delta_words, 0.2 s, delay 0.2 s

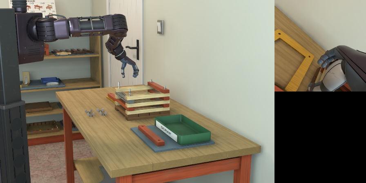R -48 376 2015, -2 100 1, 94 1 35, 47, tips 12 9 105, 18 69 105, 4 69 105, -11 69 102, -23 71 92. Base. Camera 544, 0 23 97, 100 1 0

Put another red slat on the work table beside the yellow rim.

R right 80 up 16 near 66 tipnear 1t500500500i500501500m500500500r500501500l500500500 B500500500
